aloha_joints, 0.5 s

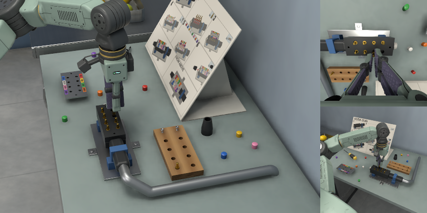R joints -53 109 70 103 67 105 123, 673 -18 105, 0 0 -100, -2 100 0, 4. Torso joints 582. Camera 521 -1103 905, 19 78 -60, 97 -24 0
[-0.927, 1.900, 1.218, 1.797, 1.161, 1.824, 2.144, 0.04, 0.582]

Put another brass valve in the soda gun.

[-0.933, 1.881, 1.234, 1.820, 1.179, 1.807, 2.137, 0.00, 0.582]
